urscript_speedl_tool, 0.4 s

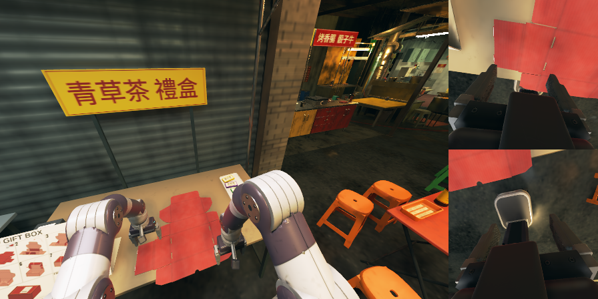R 22 679 310, 0 100 0, 95 0 32, 94. L -370 743 410, 0 100 0, 95 0 32, 94. Base. Head -18 30. Camera 891, 0 50 86, 100 0 0

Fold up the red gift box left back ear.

speedl(in_tool([-0.001, -0.001, 0.000, 0.00, 0.00, 0.00]), a=5) # right
rq_move(0) # right
speedl(in_tool([0.000, -0.001, 0.000, 0.00, 0.00, 0.00]), a=5) # left
rq_move(0) # left
set_base([0.015, -0.043, 0.074])
set_head([0.00, 0.00])
